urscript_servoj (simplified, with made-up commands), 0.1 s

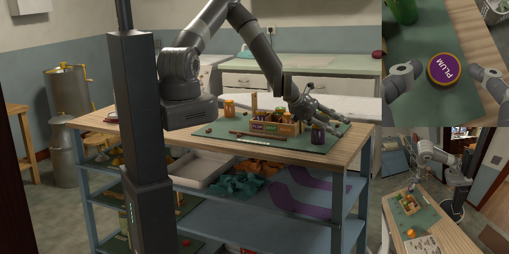R joints -40 59 -50 131 125 69 -60, 622 -8 94, 69 16 -71, 23 -97 1, 61, tips 0 -44 175, 30 124 157, 0 41 178, -30 124 157. Torso joints 881. Base. Camera -437 -1302 645, 35 88 -31, 92 -40 -8
servoj([-0.6945, 1.0308, -0.8767, 2.2946, 2.1732, 1.2111, -1.0452])
rq_move(153)
set_thumb([0.000, -0.044, 0.175])
set_index([0.030, 0.124, 0.157])
set_middle([0.000, 0.041, 0.178])
set_ring([-0.030, 0.124, 0.157])
set_torso([0.881])
set_base([0.000, 0.000, 0.0000])

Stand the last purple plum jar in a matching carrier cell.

rq_move(187)
set_thumb([0.000, -0.032, 0.175])
set_index([0.030, 0.124, 0.158])
set_middle([0.000, 0.030, 0.178])
set_base([0.000, 0.000, -0.0001])
